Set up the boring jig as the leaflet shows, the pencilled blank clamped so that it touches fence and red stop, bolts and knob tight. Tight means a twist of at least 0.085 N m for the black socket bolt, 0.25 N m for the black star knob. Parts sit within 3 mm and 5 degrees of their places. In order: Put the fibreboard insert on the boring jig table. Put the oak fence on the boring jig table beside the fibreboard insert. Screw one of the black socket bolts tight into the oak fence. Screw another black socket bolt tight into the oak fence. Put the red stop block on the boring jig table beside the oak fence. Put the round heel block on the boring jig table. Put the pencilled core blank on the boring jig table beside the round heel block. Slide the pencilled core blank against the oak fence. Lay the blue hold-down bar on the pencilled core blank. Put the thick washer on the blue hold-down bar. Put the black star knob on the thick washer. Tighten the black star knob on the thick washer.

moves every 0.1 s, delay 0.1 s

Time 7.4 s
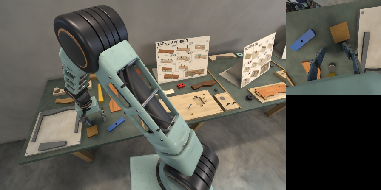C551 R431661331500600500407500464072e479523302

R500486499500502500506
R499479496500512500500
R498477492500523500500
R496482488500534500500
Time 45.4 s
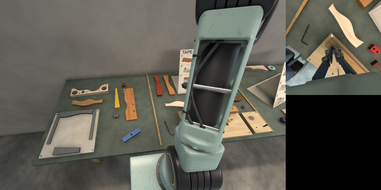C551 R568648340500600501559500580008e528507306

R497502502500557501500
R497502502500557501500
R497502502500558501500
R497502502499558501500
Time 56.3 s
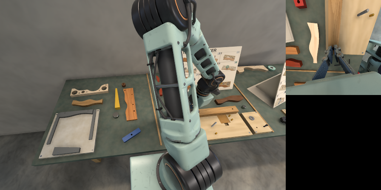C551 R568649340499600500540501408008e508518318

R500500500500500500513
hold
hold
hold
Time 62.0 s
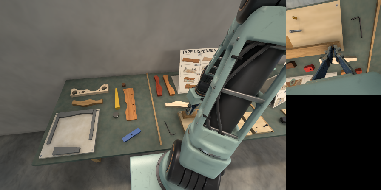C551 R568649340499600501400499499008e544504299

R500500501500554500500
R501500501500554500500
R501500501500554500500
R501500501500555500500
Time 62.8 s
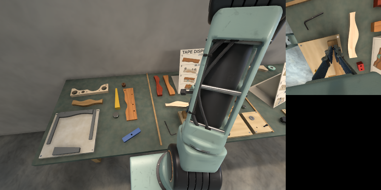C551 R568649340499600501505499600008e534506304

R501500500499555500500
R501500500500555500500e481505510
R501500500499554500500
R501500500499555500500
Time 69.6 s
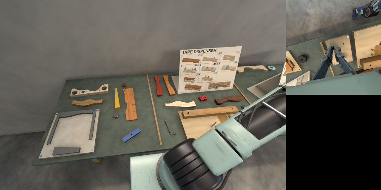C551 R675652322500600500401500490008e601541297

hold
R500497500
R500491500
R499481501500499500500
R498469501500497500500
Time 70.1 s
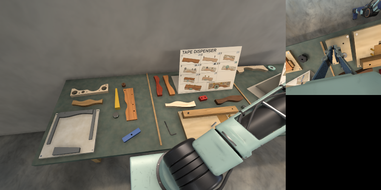C551 R675650322500600500401500489008e600539296

R492463505500488500500
R484463511500474500500
R477470515500463501500
R475480517500459501500
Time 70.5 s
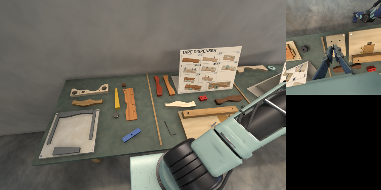C551 R670634326501600501407501463008e593530294

R475489517500458501500
R474494517500457500500
R474497517500457500500
R474499517500457501500
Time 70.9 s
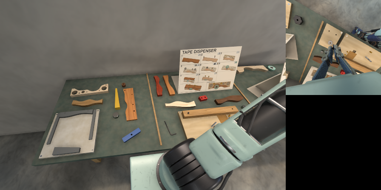C551 R659630333500600500448501415008e588523292

R475500517500458501500
R475502517500458500500
R474502518501457500500
R474504518501457501500
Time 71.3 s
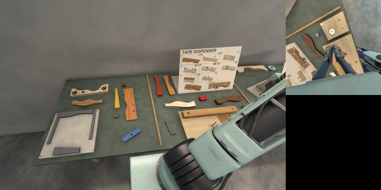C551 R647630341500600500509500400008e586520291

R476507516500460501500
R480512513500466500500e504502496
R486514510500476500500e510506492
R495512504501489500500e510507493
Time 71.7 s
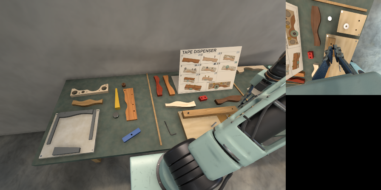C551 R638634347500600500561500421008e587521289

R499509501e507505496
Re503502498
hold
hold
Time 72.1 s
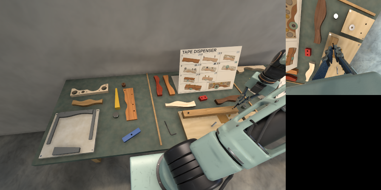C551 R637636348500600501565501424008e589522288

R500502500
R500504500e504502498
R500506501500500499500e506504496
R501507501e506504496
R500508501
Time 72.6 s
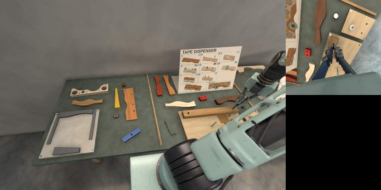C551 R637638348500600501565501424008e591524287

R500510501501500500500
R500514500
R500517500
R499517500
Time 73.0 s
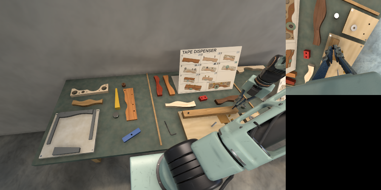C551 R637644348500600502565501424008e593526288

R500514500
R500509500
R500504500
hold
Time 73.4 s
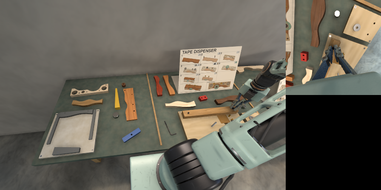C551 R637649349500600502565501424008e594528289

hold
R500502500500523500500
R500502500500545500500
R500502500500555500500
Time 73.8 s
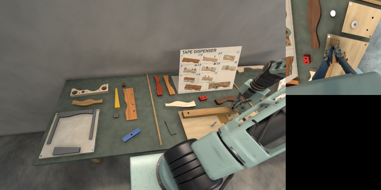C551 R637649349501600502537502407008e592527291

R500502500500555500500
R500502500499555500500
R500502500499555501500
R500502500500556501500
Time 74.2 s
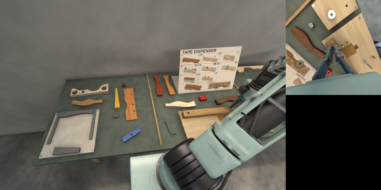C551 R637649348501600501458501409008e587525297

R500502500500556500500
R500501500499556500500
R500501500499555500500
R500501500500555500500
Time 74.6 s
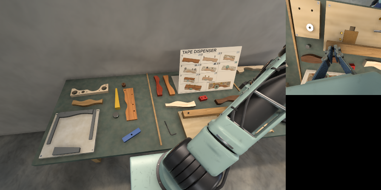C551 R637649348500600500405500470008e583525304

R499501500500555500500
R499501500500555500500
R499501500500555501500
R499501500500554501500
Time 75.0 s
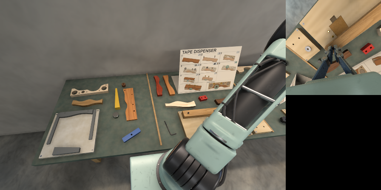C551 R637649348500600500413500550008e578526309

R499501500499554501500
R499501500499554501500
R499501500499555501500
R499501500500555500500
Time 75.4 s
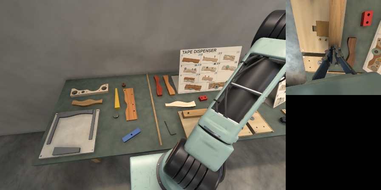C551 R637649348499600500478500598008e574528315

R499501501500554500500
R499501501500555501500
R499501501499555501500
R499501501499555501500
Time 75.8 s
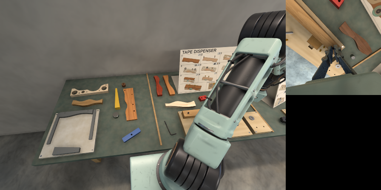C551 R637649348499600501556500583008e570530320

R499502501500555501500
R499502501500554500500
R499502501499555500500
R499502501499555501500
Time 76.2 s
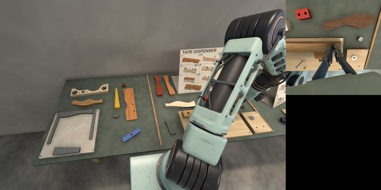C551 R637649348500600502599500515008e566533326

R499502501500555501500
R499502501500555501500
R499502501499554501500
R499502501499554501500e488515516
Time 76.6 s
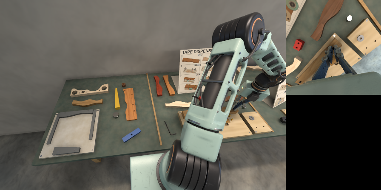C551 R637649348500600502579501438008e562537331

R499502501499553501500
R499502501499545501500
R499502501499533500500
R499502501500518500500
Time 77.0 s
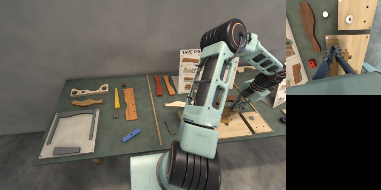C551 R637649348501600501524501403008e558542336

hold
hold
R499502501500499501513
hold
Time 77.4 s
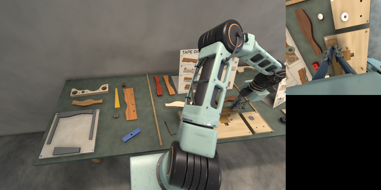C551 R637649348501600501518501402010e558542336

R499502500
hold
R499502499500496500500
R499502499500475500500
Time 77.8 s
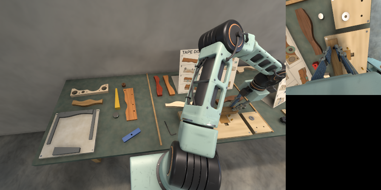C551 R637649348501600502520501402020e558542336

R500502499500453500500
R500501500500443500500
R501500500500441500500
R500500500501441500500
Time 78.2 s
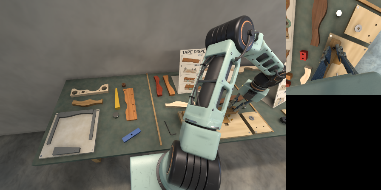C551 R637649348500600501582501443021e562537331

R501500500501442499500
R500500500500441499500
R500500500500442500500
R500499500500442500500
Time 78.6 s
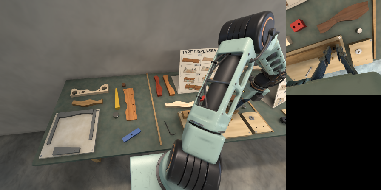C551 R637649348499600501596500527021e566532325

R500500500501442500500
R500500500501442500500
R501500500501443499500
R500499500500443499500
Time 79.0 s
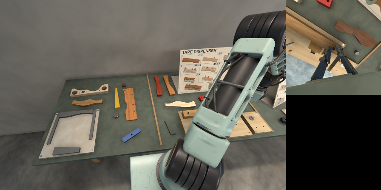C551 R637649348499600501541500591021e571529319

R500499500500442500500
R500500500500443500500
R501500500500442500500
R500500500501442500500
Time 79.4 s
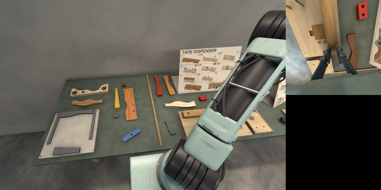C551 R637649348499600500457500590021e576527313

R500500500501442500500
R500500500500442500500
R500500500500441499500
R500500500501443500500
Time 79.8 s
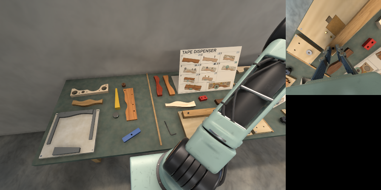C551 R637649348500600500403500525021e580526307

R500500500500442500500
R500500500500442500500
R500500500500442500500
R500500499500442500500
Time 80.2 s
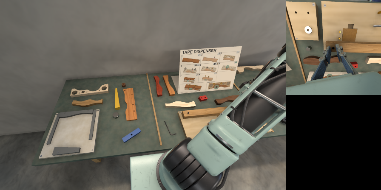C551 R637649349500600500419500442021e585525301

R500500500500442500500
R500500500500442500500
R500500500500442500500
R500501500500442500500
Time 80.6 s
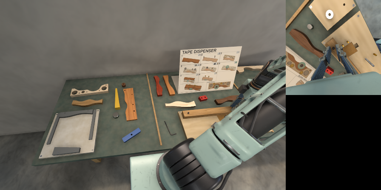C551 R637649349500600500492500400021e590526295

R500501500500444501500
R500500500500453501500
R501500500500465500500
R500500500500480500500
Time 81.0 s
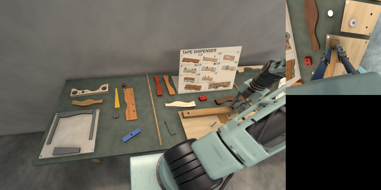C551 R637649349500600500558500419021e594528290

hold
hold
hold
R500500500501500500479
hold
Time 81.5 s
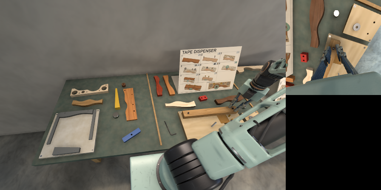C551 R637649349500600500563500423021e595529289

hold
hold
hold
hold
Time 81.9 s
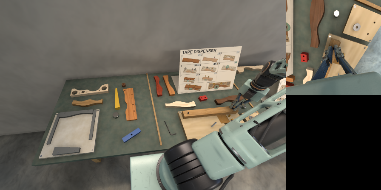C551 R637649349500600501563501423009e595529289

R500500500500514500500
R500500500500537500500
R500500500500552500500
R499500500499556500500
